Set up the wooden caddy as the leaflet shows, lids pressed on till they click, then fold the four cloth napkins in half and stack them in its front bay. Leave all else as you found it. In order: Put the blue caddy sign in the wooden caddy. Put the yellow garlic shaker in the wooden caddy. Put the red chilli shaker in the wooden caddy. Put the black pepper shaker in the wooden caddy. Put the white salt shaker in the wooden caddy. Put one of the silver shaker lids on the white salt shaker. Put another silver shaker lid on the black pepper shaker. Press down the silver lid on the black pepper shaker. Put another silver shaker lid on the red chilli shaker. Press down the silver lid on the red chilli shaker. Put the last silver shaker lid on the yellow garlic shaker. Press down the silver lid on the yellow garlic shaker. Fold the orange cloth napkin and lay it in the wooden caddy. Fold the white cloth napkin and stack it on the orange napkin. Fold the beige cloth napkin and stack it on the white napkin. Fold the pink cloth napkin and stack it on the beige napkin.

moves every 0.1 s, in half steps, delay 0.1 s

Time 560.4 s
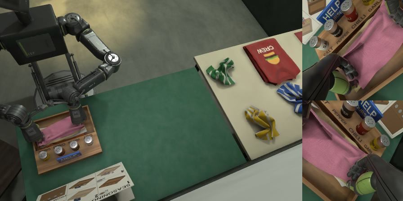C563 R383795345481593532547537420005t515537624i523557625m506557625r490540566l479539559e308756368 L429797368490593536476463590005t515463624i523443625m507443625r490460566l479461560e474754432

hold
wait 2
L499492503
L501486502
L507486496
Ri501500500 L515488490
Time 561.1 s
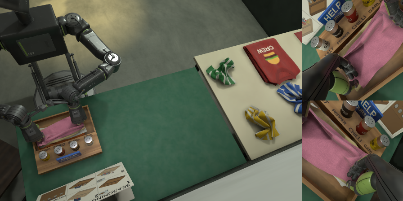C563 R383795345481593532547537420005t515537624i523557625m506557625r490540566l479539559e308756368 L430795367490593536476463590005t515463624i523443625m507443625r490460566l479461560e474753432

L517494486
L516502487
L510508492
L504510498
L501506502
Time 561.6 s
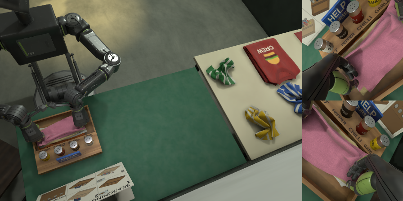C563 R383795345481593532547537420005t515537624i524557625m506557625r490540566l479539559e308756368 L433796364490593536476462590005t515463624i523443625m507443625r490460566l479461560e474754432

L499502503
L496500505
L492500507
L490498510
L488498511
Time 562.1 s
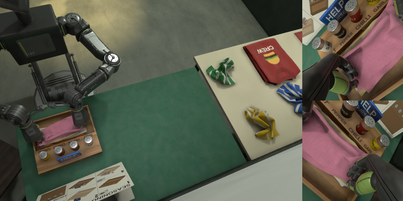C563 R383795345481593532547537420005t515537624i524557625m506557625r490540566l479539559e308756368 L431797366490593536476463590005t515463624i523443625m507443625r490460566l479461560e474754432

L488498511
L486498512
L489498509
L492496507
R499492503 L496492505e498492496
